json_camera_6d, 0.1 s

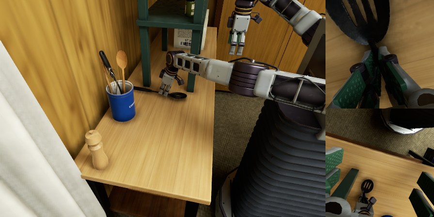R 315 -262 900, 0 77 64, -21 62 -75, 112. L 7 -95 1136, -24 61 76, -32 69 -65, 8. Camera 1514, 0 -77 -64
{"right": {"position": [0.315, -0.262, 0.900], "rotation": [0.977, 0.135, -0.165, -0.213, 0.621, -0.754], "gripper": 0.112}, "left": {"position": [0.007, -0.095, 1.136], "rotation": [0.918, 0.395, -0.028, -0.316, 0.688, -0.654], "gripper": 0.008}}

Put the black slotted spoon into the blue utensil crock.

{"right": {"position": [0.315, -0.262, 0.900], "rotation": [0.977, 0.136, -0.164, -0.213, 0.621, -0.754], "gripper": 0.112}, "left": {"position": [0.007, -0.094, 1.138], "rotation": [0.918, 0.396, -0.026, -0.316, 0.690, -0.652], "gripper": 0.000}}
